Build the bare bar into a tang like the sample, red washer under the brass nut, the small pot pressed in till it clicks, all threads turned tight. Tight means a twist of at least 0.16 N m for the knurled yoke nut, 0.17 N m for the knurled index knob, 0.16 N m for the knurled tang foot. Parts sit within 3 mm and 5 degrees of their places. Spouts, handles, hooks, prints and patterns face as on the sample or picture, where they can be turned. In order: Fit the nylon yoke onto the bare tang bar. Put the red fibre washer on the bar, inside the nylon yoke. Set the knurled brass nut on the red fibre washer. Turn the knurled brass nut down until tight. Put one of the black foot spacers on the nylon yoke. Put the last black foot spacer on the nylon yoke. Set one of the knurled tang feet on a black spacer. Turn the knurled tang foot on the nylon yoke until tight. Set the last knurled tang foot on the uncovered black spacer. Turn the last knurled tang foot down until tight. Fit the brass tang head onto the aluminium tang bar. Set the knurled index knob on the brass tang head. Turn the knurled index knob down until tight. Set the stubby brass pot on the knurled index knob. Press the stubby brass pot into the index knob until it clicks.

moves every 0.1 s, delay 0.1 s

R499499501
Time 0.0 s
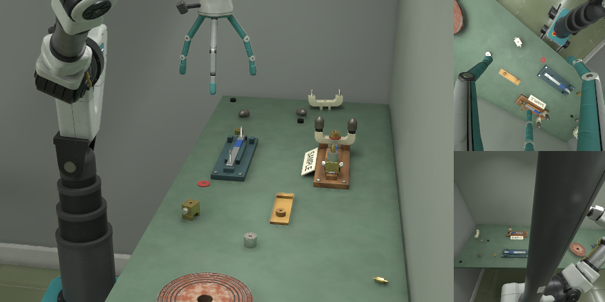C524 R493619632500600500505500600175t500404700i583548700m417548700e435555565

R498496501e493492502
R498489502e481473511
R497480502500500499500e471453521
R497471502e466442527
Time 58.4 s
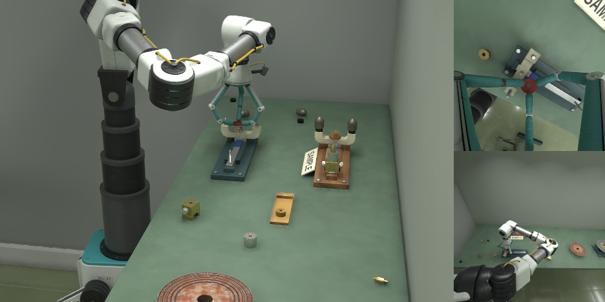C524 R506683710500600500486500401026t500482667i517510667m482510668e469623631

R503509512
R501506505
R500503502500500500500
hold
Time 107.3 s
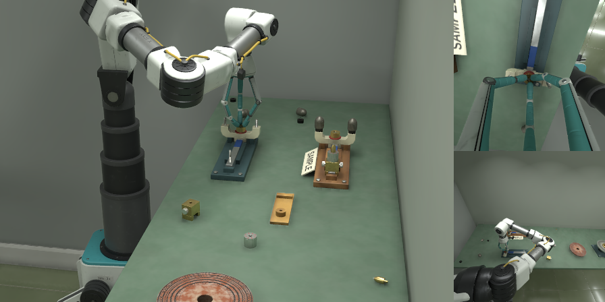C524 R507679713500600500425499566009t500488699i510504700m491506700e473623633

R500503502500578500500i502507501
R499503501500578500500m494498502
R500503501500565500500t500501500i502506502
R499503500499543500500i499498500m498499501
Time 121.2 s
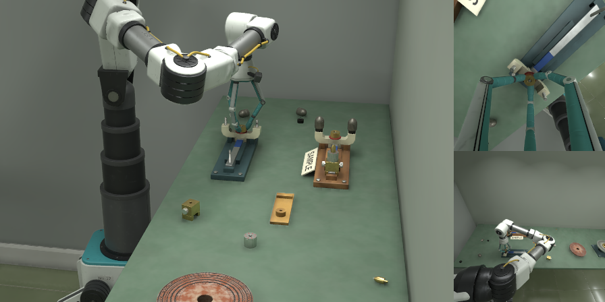C524 R508682713500600500400500494018t500485698i516507699m490510698e473619632

hold
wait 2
Rt501521492i463495485m519471486
R499497501
hold
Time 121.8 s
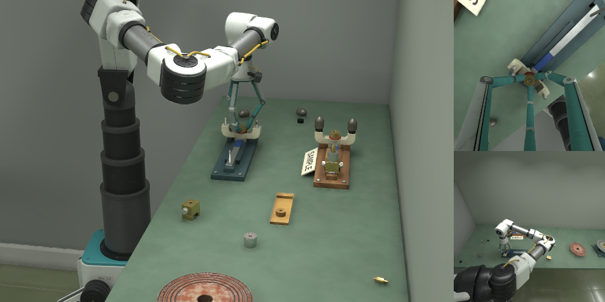C524 R508682713500600500400500494018t500485698i515508699m489509698e473619632

hold
R499498501500490500500t501522492i463495485m519470486
R499498501500481500500t501516494i475491490m518483491
R499498501499481500500t500506498i490499497m505492497
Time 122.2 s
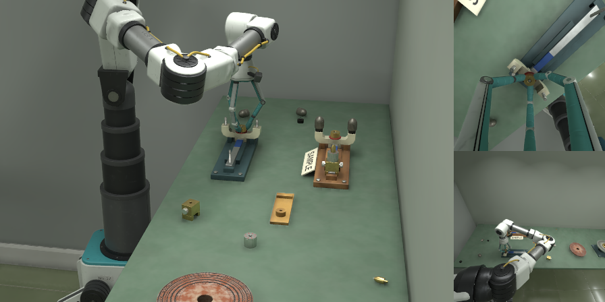C524 R508682713500600500400500492018t500485698i515508699m489509698e473619632

Rt500499500i501500500m500501500
Rt500499500i501500500m500501500
Rt500498500i501500500m500501500
Rt500498500i501501500m499501500
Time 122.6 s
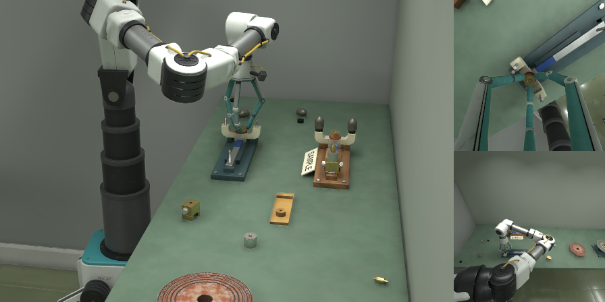C524 R508681713500600500403500475024t500482699i518509699m486510699e474618632

Rt500497500i502502500m498502500
Rt500498500
Rt500498500m496501500
Ri501501500m496500500
Rt500498501
Rm498500500
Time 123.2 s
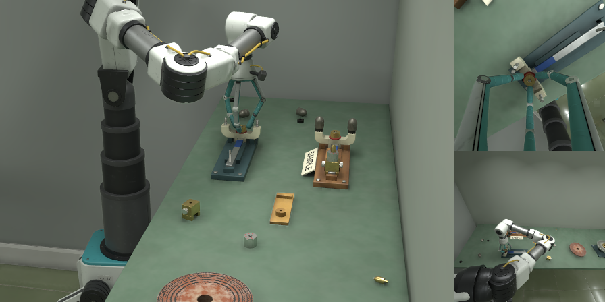C524 R508681713500600500403500475031t500478699i520511699m482512699e474618632

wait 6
R499495501
R499488502
R501479503500501500500
R504472506500504500500t500501500i499500500m501499500
